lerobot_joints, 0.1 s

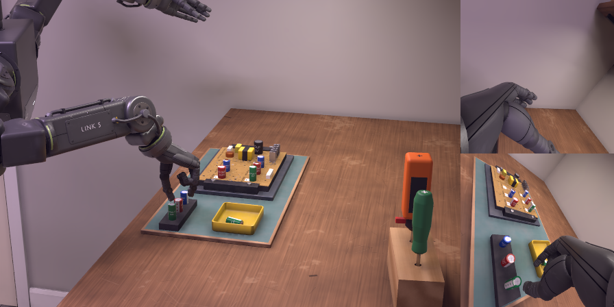R joints 49 86 -51 127 71 -55 22, 448 -308 899, 2 -3 -100, 93 37 1, 17, tips 13 19 104, 13 60 105, 6 36 62, -9 33 55, -18 32 50. L joints 155 54 -134 130 -124 76 -9, 527 239 1157, 83 -33 -45, -34 -94 7, 81, tips 13 10 103, 18 -89 104, 3 -89 105, -11 -90 102, -24 -88 86. Torso joints 635. Camera 402 -1690 1480, 10 94 -34, 99 -10 0
{"right_j1.pos": 48.6, "right_j2.pos": 85.8, "right_j3.pos": -51.2, "right_j4.pos": 126.6, "right_j5.pos": 71.2, "right_j6.pos": -55.0, "right_j7.pos": 22.3, "right_grip.pos": 21, "right_thumb_x.pos": 12.9, "right_thumb_y.pos": 18.7, "right_thumb_z.pos": 104.5, "right_index_x.pos": 13.2, "right_index_y.pos": 59.6, "right_index_z.pos": 105.4, "right_middle_x.pos": 5.6, "right_middle_y.pos": 36.4, "right_middle_z.pos": 61.9, "right_ring_x.pos": -8.5, "right_ring_y.pos": 33.3, "right_ring_z.pos": 55.0, "right_little_x.pos": -17.6, "right_little_y.pos": 32.4, "right_little_z.pos": 49.8, "left_j1.pos": 154.6, "left_j2.pos": 53.8, "left_j3.pos": -133.8, "left_j4.pos": 130.4, "left_j5.pos": -123.9, "left_j6.pos": 75.6, "left_j7.pos": -8.8, "left_grip.pos": 100, "left_thumb_x.pos": 12.7, "left_thumb_y.pos": 10.3, "left_thumb_z.pos": 103.3, "left_index_x.pos": 17.7, "left_index_y.pos": -89.0, "left_index_z.pos": 104.3, "left_middle_x.pos": 3.3, "left_middle_y.pos": -89.5, "left_middle_z.pos": 105.3, "left_ring_x.pos": -10.5, "left_ring_y.pos": -90.1, "left_ring_z.pos": 102.1, "left_little_x.pos": -23.6, "left_little_y.pos": -87.9, "left_little_z.pos": 85.7, "t1.pos": 635.1}

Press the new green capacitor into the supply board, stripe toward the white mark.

{"right_j1.pos": 47.1, "right_j2.pos": 88.7, "right_j3.pos": -51.9, "right_j4.pos": 129.6, "right_j5.pos": 70.3, "right_j6.pos": -52.8, "right_j7.pos": 27.2, "right_grip.pos": 21, "right_thumb_x.pos": 13.0, "right_thumb_y.pos": 18.5, "right_thumb_z.pos": 104.5, "right_index_x.pos": 13.2, "right_index_y.pos": 59.6, "right_index_z.pos": 105.4, "right_middle_x.pos": 5.5, "right_middle_y.pos": 35.9, "right_middle_z.pos": 61.2, "right_ring_x.pos": -8.5, "right_ring_y.pos": 33.3, "right_ring_z.pos": 55.2, "right_little_x.pos": -18.1, "right_little_y.pos": 32.5, "right_little_z.pos": 49.2, "left_j1.pos": 154.5, "left_j2.pos": 53.7, "left_j3.pos": -133.8, "left_j4.pos": 130.3, "left_j5.pos": -123.9, "left_j6.pos": 75.5, "left_j7.pos": -8.8, "left_grip.pos": 100, "left_thumb_x.pos": 12.7, "left_thumb_y.pos": 10.3, "left_thumb_z.pos": 103.3, "left_index_x.pos": 17.7, "left_index_y.pos": -89.0, "left_index_z.pos": 104.3, "left_middle_x.pos": 3.3, "left_middle_y.pos": -89.5, "left_middle_z.pos": 105.3, "left_ring_x.pos": -10.5, "left_ring_y.pos": -90.1, "left_ring_z.pos": 102.1, "left_little_x.pos": -23.6, "left_little_y.pos": -87.9, "left_little_z.pos": 85.7, "t1.pos": 635.1}
